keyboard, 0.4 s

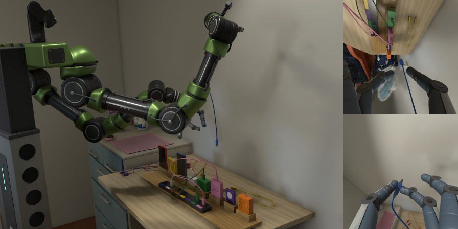R 215 -1 1456, 46 8 89, 76 48 -44, 24, tips 0 -13 148, 12 51 146, -12 4 143. L 98 408 1518, 55 78 -29, 72 -28 63, 66, tips 0 20 145, 12 -104 128, -12 -21 146. Base. Camera 748, -1 23 97, 100 5 0

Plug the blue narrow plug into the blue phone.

R> x15 L> d19 f28 s13 i4 j9 x1
